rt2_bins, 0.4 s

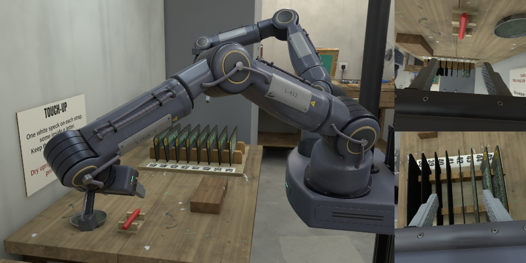R 495 -215 209, 1 63 -78, 100 -1 0, 70. L 528 391 106, 0 -81 -58, 100 0 0, 70. Base. Camera 226 1068 415, 20 -95 -24, -98 -20 -1

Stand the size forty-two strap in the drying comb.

1 128 128 128 128 128 128 93 128 128 128 128 128 128 94 128 128 128
